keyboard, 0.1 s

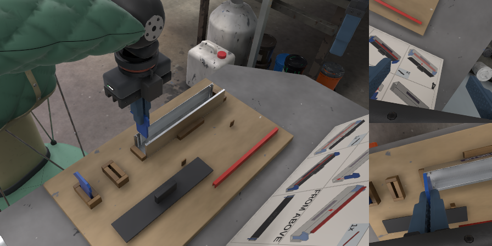R -62 453 419, 0 100 0, 71 0 71, 3. L 300 299 495, 0 100 0, 53 0 85, 110. Camera 581, 3 75 67, 100 -5 0

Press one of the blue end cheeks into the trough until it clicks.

R> x3
